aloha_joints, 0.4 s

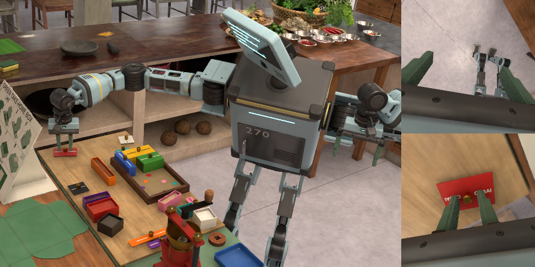R joints 105 89 -83 62 -87 84 -58, 365 -748 841, -2 -1 -100, 52 -86 -1, 30. L joints 151 66 -81 123 -58 112 -116, 355 306 1104, 1 0 -100, 0 -100 0, 110. Torso joints 361. Base. Camera 1802 228 1875, -84 -25 -48, -33 94 9
[2.634, 1.154, -1.420, 2.139, -1.016, 1.961, -2.025, 1.00, 1.841, 1.547, -1.451, 1.088, -1.526, 1.461, -1.006, 0.28, 0.361, 0.000, 0.000, 0.000]

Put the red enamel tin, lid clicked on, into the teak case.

[2.634, 1.154, -1.420, 2.138, -1.017, 1.961, -2.025, 1.00, 1.828, 1.545, -1.459, 1.087, -1.516, 1.441, -1.006, 0.28, 0.361, 0.000, 0.000, 0.000]
